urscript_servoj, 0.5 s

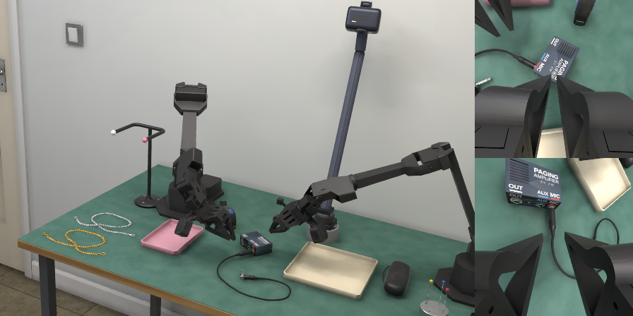R joints 29 6 125 50 57 23, 284 -195 66, -26 59 -77, 49 76 42, 28. L joints 69 27 87 -149 -35 -48, 205 -89 86, -9 -61 -79, -99 13 1, 7. Camera 1720 479 904, -85 -39 -35, -44 89 7
servoj([0.5119, 0.1071, 2.1812, 0.8736, 0.9866, 0.4012]) # right
rq_move(148) # right
servoj([1.2112, 0.4739, 1.5145, -2.6008, -0.6192, -0.8410]) # left
rq_move(229) # left

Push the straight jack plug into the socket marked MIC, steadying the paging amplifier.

servoj([0.4467, 0.0605, 2.1375, 0.8082, 1.0856, 0.4412]) # right
servoj([1.2039, 0.4268, 1.5178, -2.6265, -0.6631, -0.8165]) # left
